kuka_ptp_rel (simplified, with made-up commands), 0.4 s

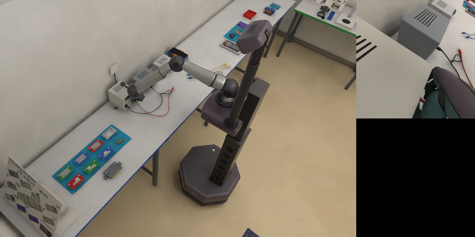R joints -15 80 27 55 116 -66 -30, 655 212 40, 19 19 -96, 6 -98 -18, 0, tips 16 36 106, 18 59 109, 6 45 63, -10 43 56, -22 42 51. Torso joints 837. Base. Camera -284 1195 1612, 30 -53 -79, -81 -58 8

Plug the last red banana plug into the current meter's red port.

GRIP(9.8)
SET_thumb({thumb_x 1.0, thumb_y -5.8, thumb_z 0.3})
SET_index({index_x 0.0, index_y 3.8, index_z -1.2})
SET_middle({middle_x 0.0, middle_y -0.8, middle_z 8.4})
SET_ring({ring_x 0.2, ring_y -2.8, ring_z 7.7})
SET_little({little_x 0.8, little_y -2.3, little_z 6.6})
